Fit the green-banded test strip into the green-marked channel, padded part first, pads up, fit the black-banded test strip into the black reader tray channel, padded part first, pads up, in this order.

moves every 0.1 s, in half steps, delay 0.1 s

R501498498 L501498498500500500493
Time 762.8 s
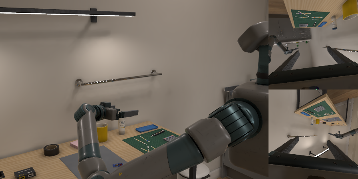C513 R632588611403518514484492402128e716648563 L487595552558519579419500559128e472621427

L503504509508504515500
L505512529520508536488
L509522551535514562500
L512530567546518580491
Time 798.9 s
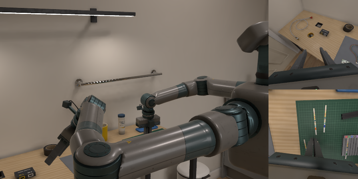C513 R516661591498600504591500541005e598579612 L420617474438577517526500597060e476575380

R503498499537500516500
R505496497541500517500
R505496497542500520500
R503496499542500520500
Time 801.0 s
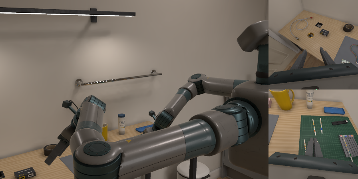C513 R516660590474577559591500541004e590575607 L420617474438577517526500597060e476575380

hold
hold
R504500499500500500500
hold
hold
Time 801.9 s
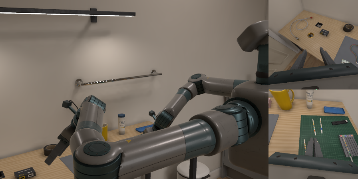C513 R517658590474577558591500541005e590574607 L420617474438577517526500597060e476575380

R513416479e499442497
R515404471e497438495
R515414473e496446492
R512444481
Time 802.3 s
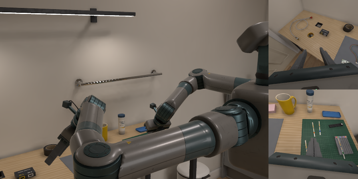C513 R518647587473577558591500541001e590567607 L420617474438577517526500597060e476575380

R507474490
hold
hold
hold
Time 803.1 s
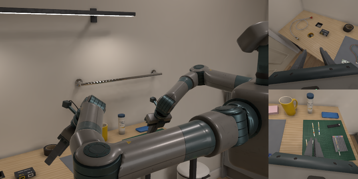C513 R519642585477581553591500541007e592563608 L420617474438577517526500597060e476575380

R496552520436504476500
R496548520436504476500
R497542516444502478500e514546509 Le499504504
R498532514453502483500e507536504
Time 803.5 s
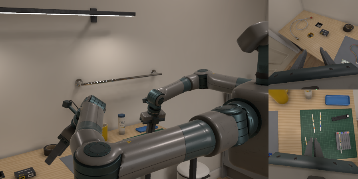C513 R518651589493598520592499539007e599572613 L420617475438577517526500597060e476575380

R499520508470500490500e500526500 Le497498503
hold
R502500501494500498500
hold
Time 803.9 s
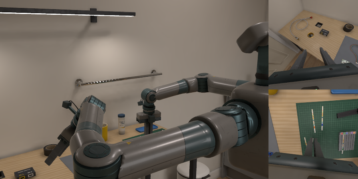C513 R517655590499600503592500538007e599575613 L420617475438577517526500597060e476575380

hold
hold
R500514500
R500528500
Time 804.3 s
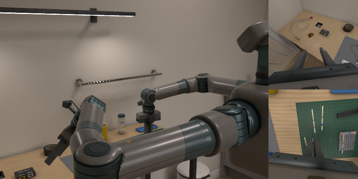C513 R517655590499600502592500538007e599575613 L420617474438577517526500597060e476575380

R500534500
R502530501
R502524501
R502518501
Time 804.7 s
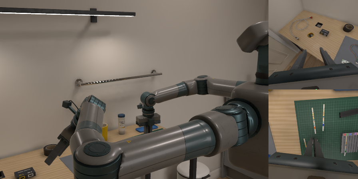C513 R517660590499600503592500538007e598578612 L420617474438577517526500597060e476575380

R502512501
hold
hold
hold
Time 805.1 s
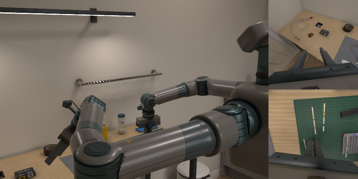C513 R517661590499600503592500538007e598580612 L420617474438577517526500597060e476575380

R502502501500500500503
R502502501500500500503
R502502501500500500497
hold
hold
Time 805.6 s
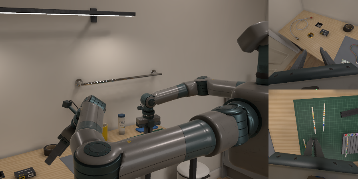C513 R517661590499600502592500538004e598580612 L420617474438577517526500597060e476575380

hold
hold
hold
R504502499515500507500
R504500499528500511500
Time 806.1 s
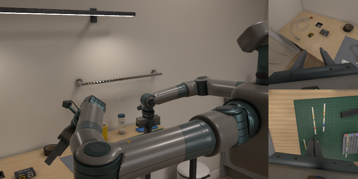C513 R517661590499600503592500538005e598580612 L420617474438577517526500597060e476575380

R504498499539500517500
R503498499543500518500e487476494
R503498499545500518500
R503498499545500518500
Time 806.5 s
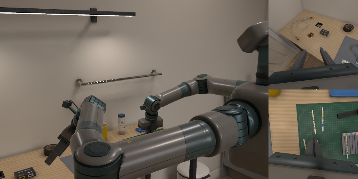C513 R517661590491597523592500538005e598577612 L420617474438577517526500597060e476575380

R505498497545500518500
R503498497543500518500
R503498497543500518500
R503498497541500517500
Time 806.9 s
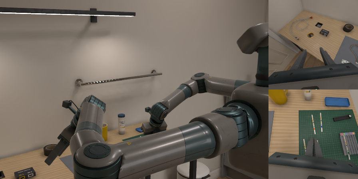C513 R517660590480585548592500538005e593575609 L420617474438577517526500597060e476576380

R503500499530500512500
R503500499517500507500
hold
hold
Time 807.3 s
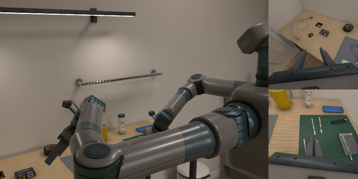C513 R517660590476577559592500538005e589576606 L420617474438577517526500597060e476576380

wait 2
R503496499
R503492499
R503486499
R503480499
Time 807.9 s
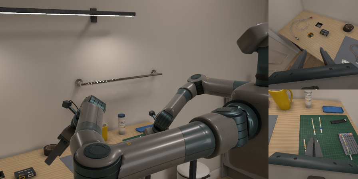C513 R517659590476577559592500538005e589576606 L420617474438577517526500597060e476576380

R504474499
R505470497
R505466497
R504466495
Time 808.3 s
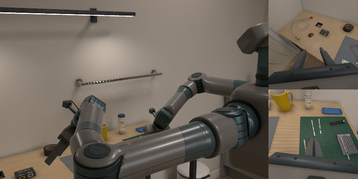C513 R517655589475577559592500538005e590574607 L420617474438577517526500597060e476576380

R504464493
R504466493
R506474495
Re497486497
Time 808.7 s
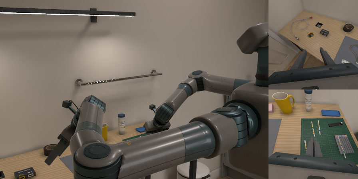C513 R518650588475577559592500538003e590571607 L420617474438577517526500597060e476576380

hold
hold
hold
R501506503487500494508
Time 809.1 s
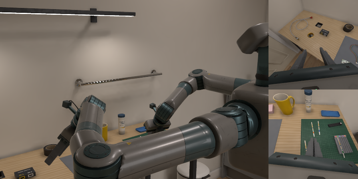C513 R518649588475577559592500538003e590569607 L420617474438577517526500597060e476576380

R501514504474500490500
R499522508459500485500
R499526508452500480500
R497526510446500479500
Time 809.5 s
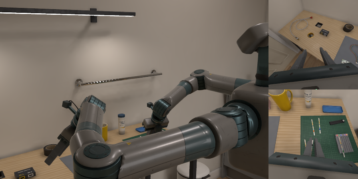C513 R518652589481586547592500538011e593570609 L420617474438577517526500597060e476576380

R498526508444500478500
R498526508445500480500
R499526504449500482500
R499524504461500485500e504528501
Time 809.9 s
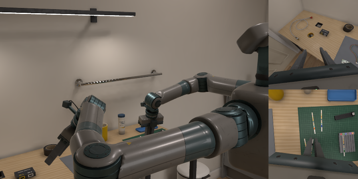C513 R517657591494599516592500538011e598576613 L420617474438577517526500597060e476576380

R501524503471500491500
R502522501483500495500
R503520499
hold
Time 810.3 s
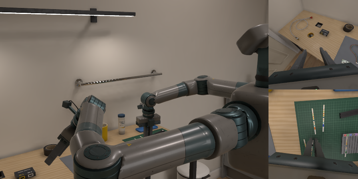C513 R517660591498600503593500538011e599578613 L420617474438577517526500597060e476577380

hold
hold
R502502501500500500496
hold
hold
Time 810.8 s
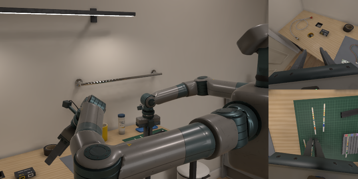C513 R517661591499600502592500538011e598580612 L420617474438577517526500597060e476577380

R502502501502500501497
hold
hold
R504502501500500500509
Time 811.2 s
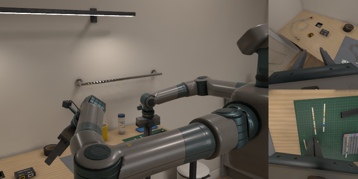C513 R516661591499600502592500538004e598580612 L420617474438577517526500597060e476577380

hold
hold
hold
hold
